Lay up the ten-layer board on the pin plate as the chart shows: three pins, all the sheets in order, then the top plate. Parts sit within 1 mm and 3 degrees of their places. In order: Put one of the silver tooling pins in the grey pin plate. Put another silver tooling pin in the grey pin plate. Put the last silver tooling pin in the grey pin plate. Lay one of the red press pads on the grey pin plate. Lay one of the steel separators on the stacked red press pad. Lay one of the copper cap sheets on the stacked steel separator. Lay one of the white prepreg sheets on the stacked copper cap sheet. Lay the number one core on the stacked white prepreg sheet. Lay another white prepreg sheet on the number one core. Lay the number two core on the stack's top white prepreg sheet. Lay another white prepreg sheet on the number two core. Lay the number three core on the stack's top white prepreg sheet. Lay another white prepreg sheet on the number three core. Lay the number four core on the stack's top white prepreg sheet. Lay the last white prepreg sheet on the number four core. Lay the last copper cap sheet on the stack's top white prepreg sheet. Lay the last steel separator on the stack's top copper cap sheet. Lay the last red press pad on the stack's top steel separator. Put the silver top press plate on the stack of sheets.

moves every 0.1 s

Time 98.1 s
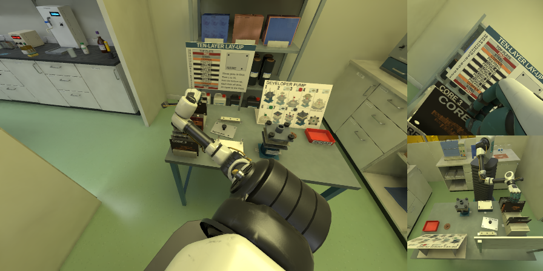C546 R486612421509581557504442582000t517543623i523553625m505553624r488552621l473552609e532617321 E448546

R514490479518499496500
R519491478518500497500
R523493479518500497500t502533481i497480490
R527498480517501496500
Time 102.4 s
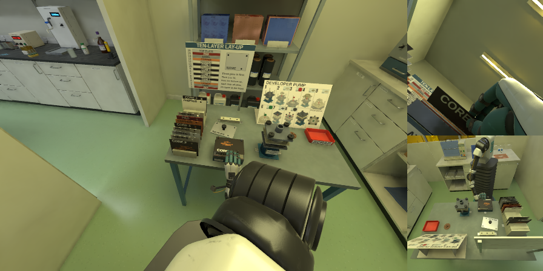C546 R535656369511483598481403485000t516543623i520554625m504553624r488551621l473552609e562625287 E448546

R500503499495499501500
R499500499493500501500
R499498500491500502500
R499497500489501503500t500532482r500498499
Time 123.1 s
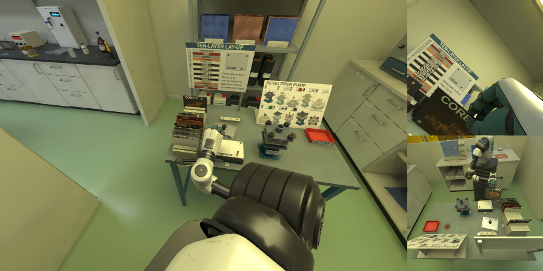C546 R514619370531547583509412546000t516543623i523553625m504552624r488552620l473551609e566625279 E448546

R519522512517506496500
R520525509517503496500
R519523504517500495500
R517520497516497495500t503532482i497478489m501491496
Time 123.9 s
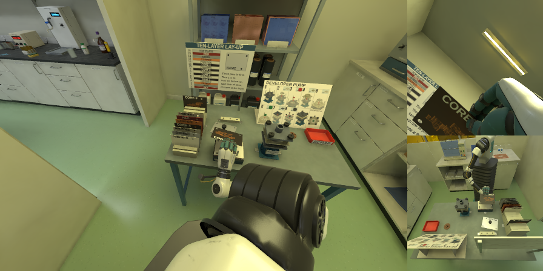C546 R530635370523499597493400501000t515543623i520554625m505552625r488551620l473551609e574619283 E448546

R517520496508489494500
R515520497505492496500
R509514498502495497500
R503506499
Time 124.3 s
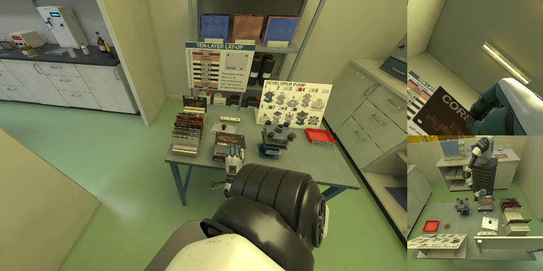C546 R535643369511492599488401493000t515543623i520554625m505552625r488551620l473551609e575618284 E448546

R500500499500500500500
hold
hold
R497509500504502495500
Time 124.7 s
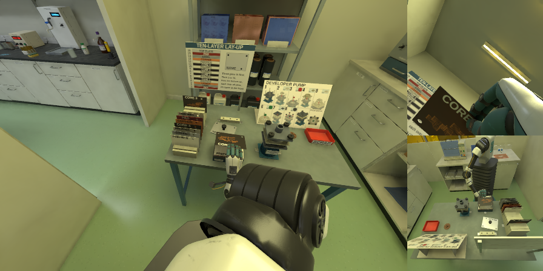C546 R535643369512491599487401492000t515543623i520554625m505552625r488551620l473551609e575618284 E448546

R496518500507504491500
R496517500505503494500t503531483i499477488r500499500
R498509500502501498500
R499506499
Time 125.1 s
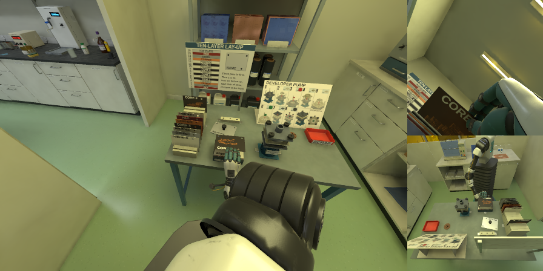C546 R535650368515483598480403486000t515543623i522554625m505552625r487552621l473551609e567623285 E448546

R499506499
R499508500
R499508500m500491495r501497499
R499508500500499500500
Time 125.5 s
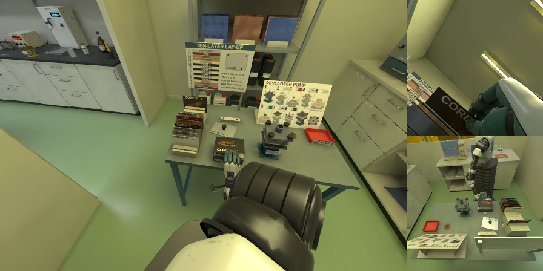C546 R535654369514483598480403486000t515543623i522554625m504552625r488552621l473551609e564625286 E448546

R499507500499499500500
R499505501497499500500
R499502501496499500500
R500499500494500501500
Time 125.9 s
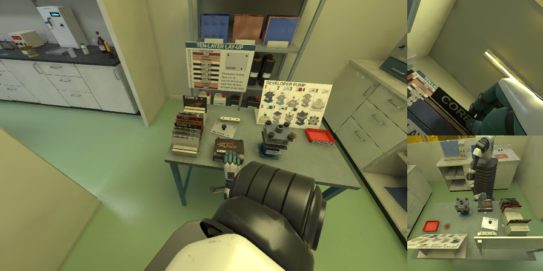C546 R535656369513488598480402490000t515543623i522554625m504552625r488552621l473551609e563625286 E448546

R499498500492500502500
R499498499491500503500
R498498499491501504500
R498498500491501504500
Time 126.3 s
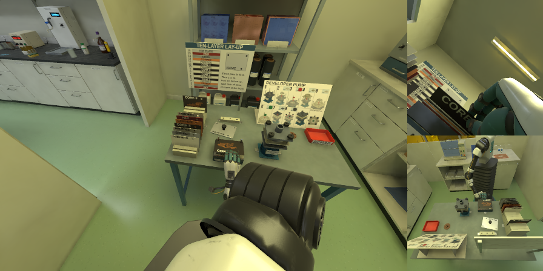C546 R535656369514502599486401504000t515543623i522554625m504552625r488551621l473551609e568623282 E448546

R498498499491501504500
R498499499494501502500
hold
R499499499500500500500
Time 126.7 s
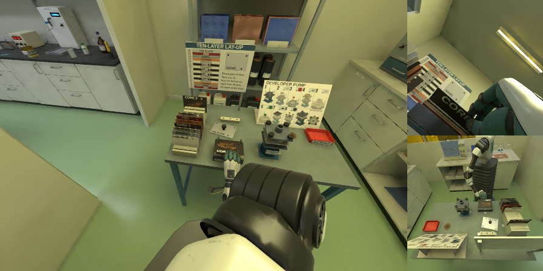C546 R535657369515509598489401511000t515542623i522553625m504552625r488551621l473551609e571622280 E448546

R499498500
Rt501524489i498483492m501494497
Rt500509497i499494498m500498499r500499500
Rt500499500i500501500m500501500r500501500l500501500
Rt500497500i501503500m500503500r500504500l500504500
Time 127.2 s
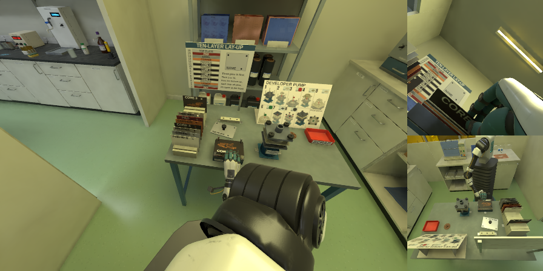C546 R535657369515509598489401511000t515540624i521555625m504553625r488552621l473551609e571622280 E448546

Ri501503500m500503500
hold
R498499496i500501500
R495499479
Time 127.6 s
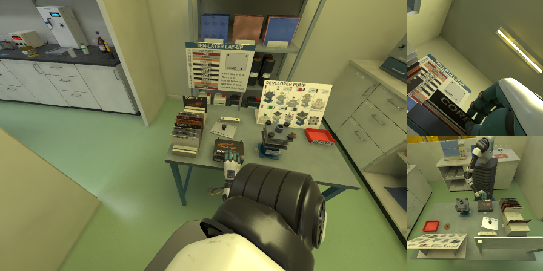C546 R535657367515509598489401511003t515538624i522557625m504555625r488555621l473555609e571622280 E448546

R492497464500501500500t500500499
R488487476498504502500
R485478500496508504500t500499500m500502500r500503500l500506500
R482477525494509505500t500498501
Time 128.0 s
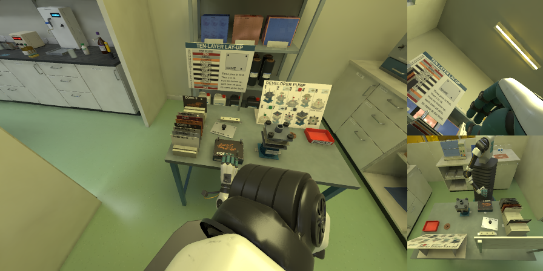C546 R530651362522514596494401516004t515538623i522557625m504556625r488556621l473558609e572622273 E448546

R479481541493509505500i499501500
R477480548492508506500r499501501
R476478546492507505500t500499500
R473475543491506505500
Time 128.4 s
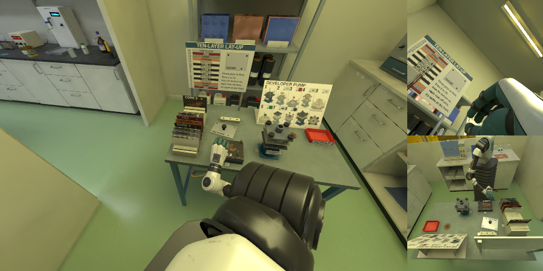C546 R521643381532528591504404528007t515536624i521558625m504557625r487558622l473561609e565625283 E448546

R471474541490505505500
R469474539489503505500
R468474538488501505500
R467475538488500505500
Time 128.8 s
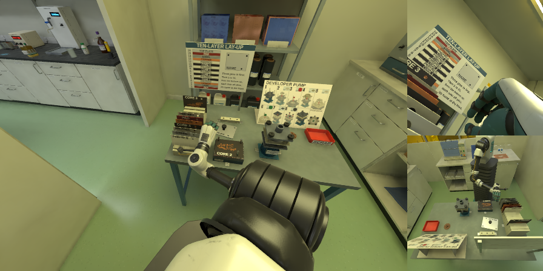C546 R508633398532545583513411543007t515536624i521558625m504557625r487558622l473561609e553627294 E448546

R466475537487499505500
R466476537486497506500
R466477536485496506500
R468479534484495506500
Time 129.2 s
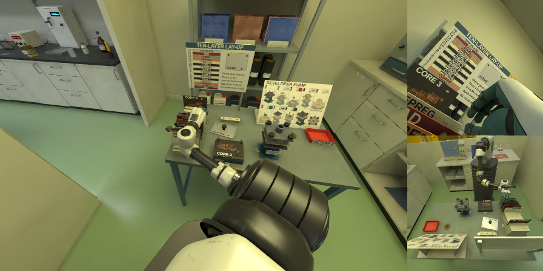C546 R494625413524564573518423562007t515536624i521558625m504557625r487558622l473561609e537626306 E448546

R471483530484495506500
R475488526484494506500
R479494521483493505500
R486504514484494505500
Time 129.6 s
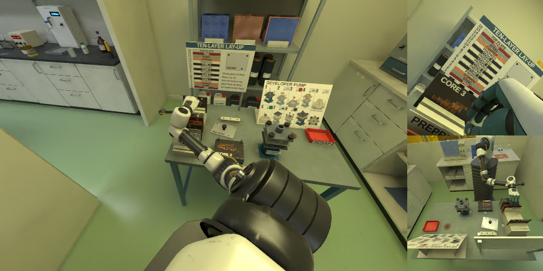C546 R483622423512582556517442580007t515536624i521558625m504557625r487558622l473561609e524621317 E448546

R491513508486495504500
R496516503491496502500
R499513500
R501511498
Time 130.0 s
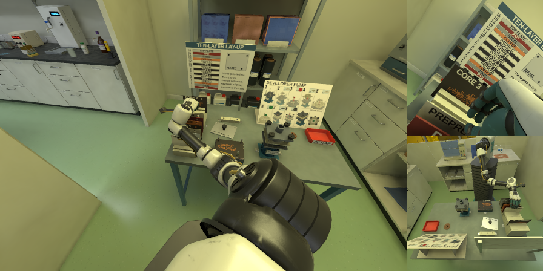C546 R482629425508588547514452587007t515536624i521558625m504557625r487558622l473561609e522619319 E448546

R500509498
R500507498
R500505498
R500503499
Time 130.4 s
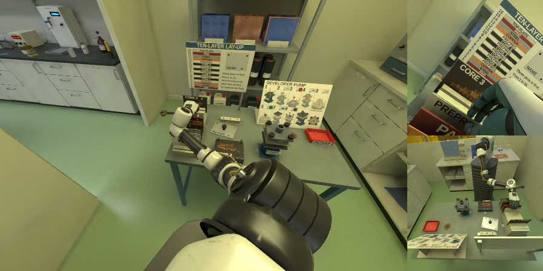C546 R482633425508588547514452586007t515536624i521558625m504557625r487558622l473561609e522620318 E448546

R500502499
Rt500499501
Rt500498501
Rt500497501
Rt500497501
Rt500502501i500496500m500496500r500494500l500495500
Rt500503500
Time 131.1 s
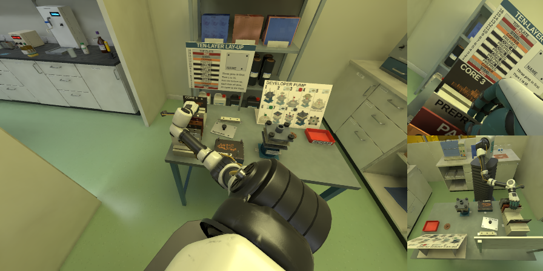C546 R482633425508588547514452587005t515538624i521557625m504557625r487557622l473560609e522620318 E448546

Rt500505500i500495500m500496500r500494500l500494500
Rt500499500i500495500r501500499l500496500
Rt501509497i500497498r501496498l500496500
Rt503523490i499490495m500495497r501494498
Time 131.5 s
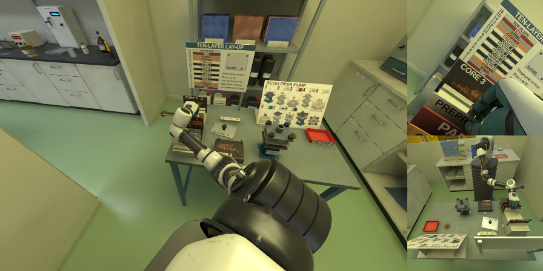C546 R482633425508588547514452587000t515539625i521553626m504554625r487555622l473553610e522620318 E448546

Rt505536481i499484491m501492495r501494497
Rt505537480i499482491m501491495r501493497
R500497499t505535480m501490495r501492496
R500493500498501501500
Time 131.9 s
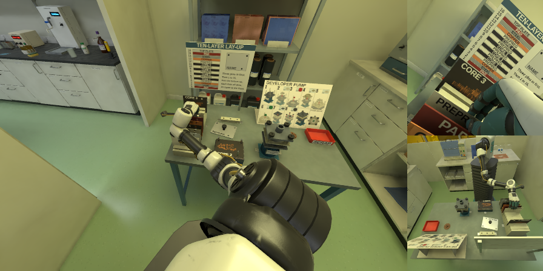C546 R482634425508588547514452587000t515542623i520553625m505554625r487555623l473552610e522620318 E448546

R500488501495501501500i500481491
R501483502493499501500t506533481
R501481501490498501500
R500479501489497501500
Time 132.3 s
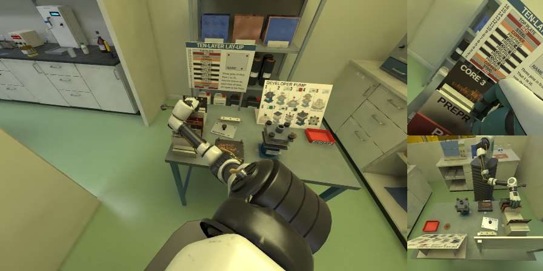C546 R482629425506593537513463592000t515543623i518554625m505554625r487555622l473552610e522616322 E448546

R500478499489497501500
R500475494495497500500
R500472489502496499500
R502477484509497497500t505532482i501479490r501496499
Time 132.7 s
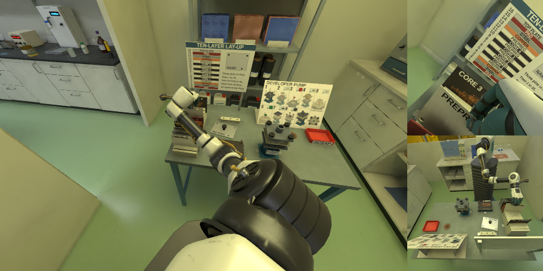C546 R482619423504595530508470595000t516543623i518554625m505552624r488549620l473552610e523613326 E448546

R504484481514498496500i501478489r501500500
R506489479517499497500
R507491480518499497500
R510492480518499497500i498480490r500498499
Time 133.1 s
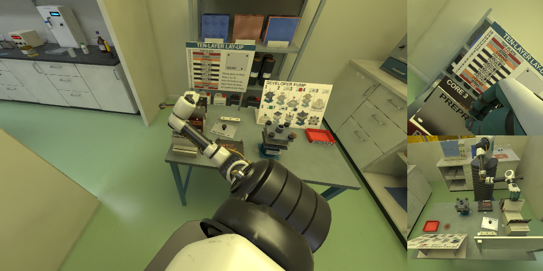C546 R484613416508585552504448585000t517543623i522554625m505552624r488551621l473552610e532619319 E448546

R513491480518499497500
R517491479518499496500
R521492478517499496500
R525495479517500496500
